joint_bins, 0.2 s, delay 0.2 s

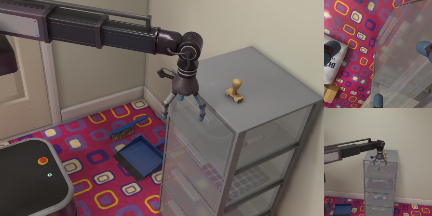R joints 43 144 144 0 -90 -43, 578 -500 187, 0 0 -100, 100 0 0, 120, tips 0 -68 147, 59 35 146, -59 35 146. Torso joints 618. Camera -43 -1296 1031, 43 64 -64, 86 -51 7

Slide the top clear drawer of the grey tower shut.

127 129 129 128 128 129 219 128 128 128 128 128 128 128 128 128 128
